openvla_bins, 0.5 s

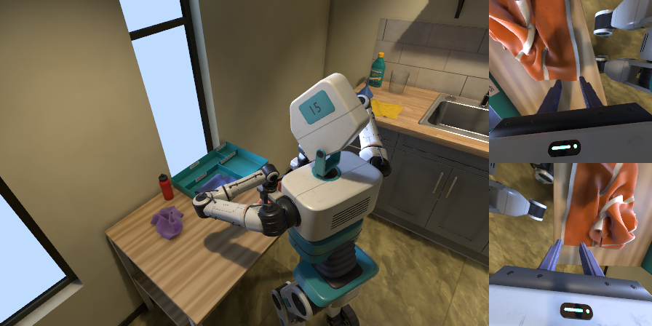R 290 133 1518, 3 76 65, -71 -44 55, 46. L 117 237 1410, 3 76 65, 60 50 -62, 46. Base. Camera 1132, -7 -78 -62

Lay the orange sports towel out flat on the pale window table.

133 141 134 128 128 128 92 135 141 132 128 128 128 91 128 128 128
